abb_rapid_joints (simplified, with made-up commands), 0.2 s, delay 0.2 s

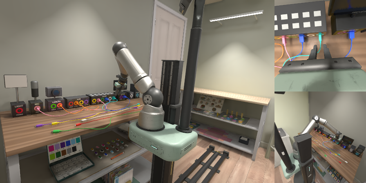R joints 78 42 -49 97 65 45 -69, -165 -592 94, 0 -43 -90, -100 -1 0, 21. Torso joints 467. Base. Camera 655 491 364, -70 -70 -17, -71 70 6
MoveAbsJ [78.4,42.5,-49.0,97.1,65.0,44.9,-68.8], v10, fine, tool0;
g_MoveTo 20.7;
Set_torso [466.8];
Set_base [0.0,0.0,0.0];

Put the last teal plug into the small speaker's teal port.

MoveAbsJ [77.8,40.5,-49.7,99.3,64.2,44.8,-69.5], v50, fine, tool0;
Set_base [0.0,0.1,0.0];
